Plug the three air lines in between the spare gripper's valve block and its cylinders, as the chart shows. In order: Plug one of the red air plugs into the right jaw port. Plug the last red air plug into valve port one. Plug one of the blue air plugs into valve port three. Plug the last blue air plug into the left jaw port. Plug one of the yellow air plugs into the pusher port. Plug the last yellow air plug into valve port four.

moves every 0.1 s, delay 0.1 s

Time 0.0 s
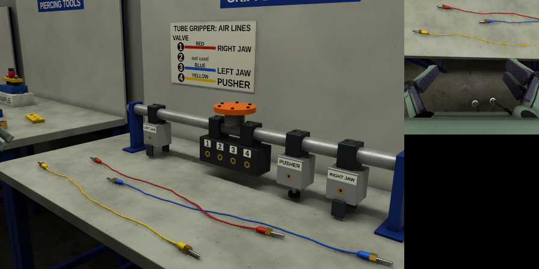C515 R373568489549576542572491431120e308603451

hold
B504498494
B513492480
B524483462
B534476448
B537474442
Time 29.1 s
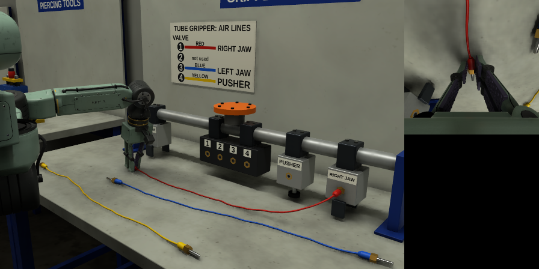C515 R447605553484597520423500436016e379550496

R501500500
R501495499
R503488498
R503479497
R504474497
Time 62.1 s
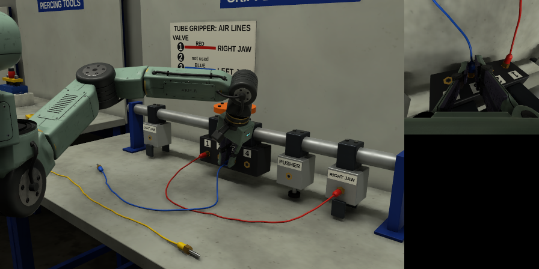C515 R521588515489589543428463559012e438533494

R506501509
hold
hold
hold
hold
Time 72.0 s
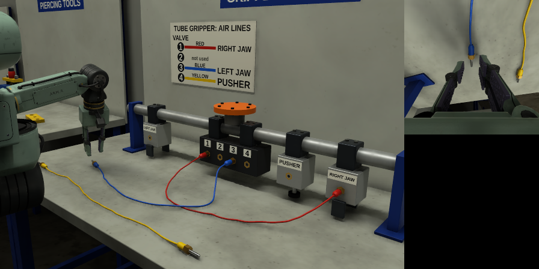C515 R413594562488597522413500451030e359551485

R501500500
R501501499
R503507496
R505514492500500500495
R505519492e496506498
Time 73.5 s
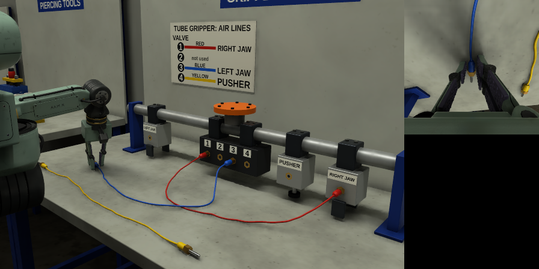C515 R415605559487597522414500450017e357557484

hold
hold
R500499500
R501493501
R503486501
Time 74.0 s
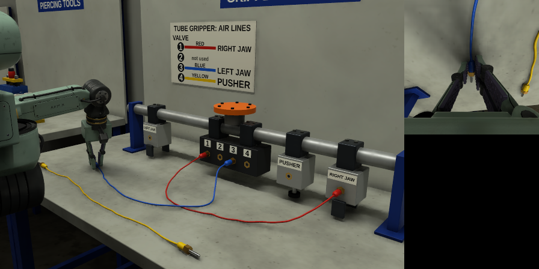C515 R415605559487597522414500450013e357557484

R505478501
R505475501e506485502
R504476502e506486502
R503482501e504490501
R502491501e502494500
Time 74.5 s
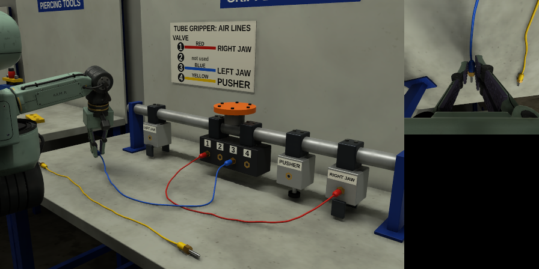C515 R417594560487597522414500450013e360551485

Re501498500
hold
hold
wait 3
R499500499
hold
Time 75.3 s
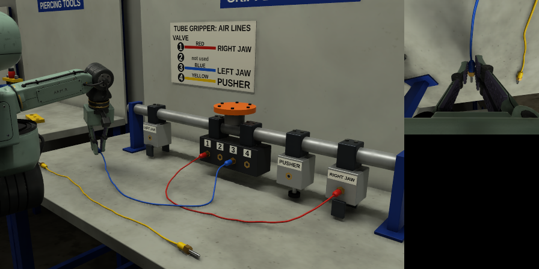C515 R417592560487597522414500450013e361550485

hold
hold
R509494501500505500500
R518487503499510500500
R525481504498517500500
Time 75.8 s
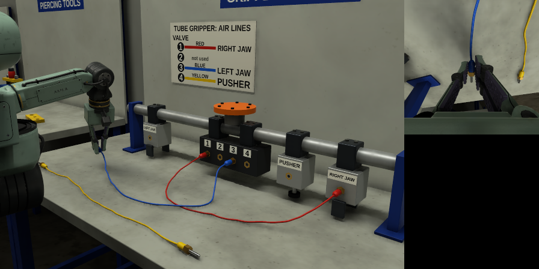C515 R419591560488597522411500454013e361550486

R526479504497523500500
R523482503497527500500e513494507
R519485503498529499500e509496505
R513490502499528499500e503500502
R509493501499529499500e501501501
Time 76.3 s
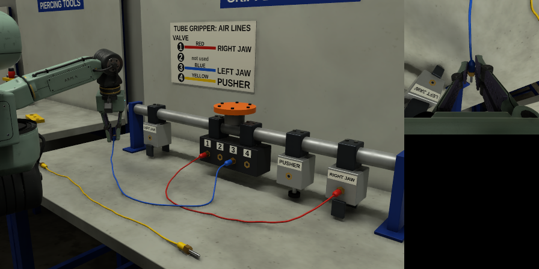C515 R431582562498598521400499496013e368547490

R506496501499529499500
R505498502500529499500
R507502504501528499500
R510505507502527499500
R514510512502525499500e508508506
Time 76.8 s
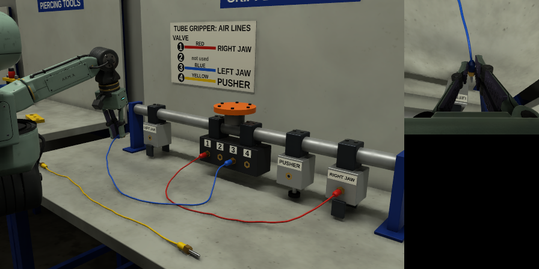C515 R434581563510598519411500545013e368550490

R516514516502520499500
R516515516502513499500
R513514513501507500500
R507509508
R503503503
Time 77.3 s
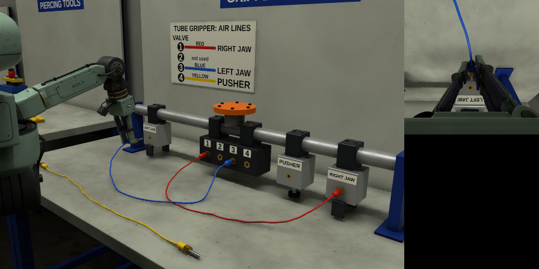C515 R442588570516597517426500567013e374554494

hold
hold
R505500505
R511500510
R513501511
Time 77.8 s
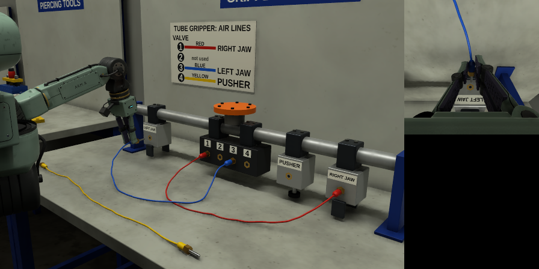C515 R443588571516597517426500567013e376555495

R510500509501500500500
R508500509
R508499510
R510500511
R511500512e517495505
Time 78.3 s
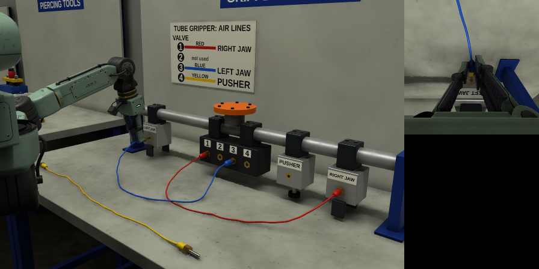C515 R448588577516597517426500567013e383554498

R512500512e516495504
R511500511
R509501509
hold
hold
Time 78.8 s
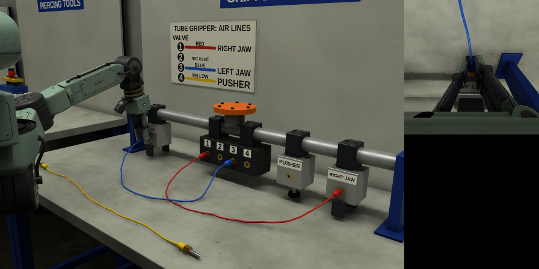C515 R452588580515598517426500567013e391553500

R501501501
R499501499
R499500498
hold
hold
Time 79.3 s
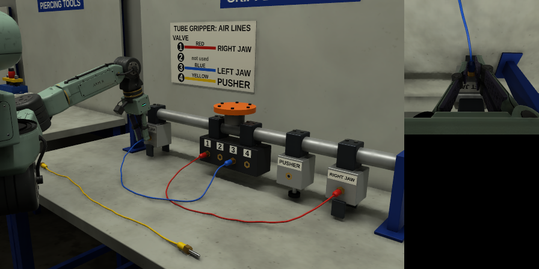C515 R452588580516597518426499567013e389553500

R499500499499500500515
R499500499499500500511
hold
hold
hold
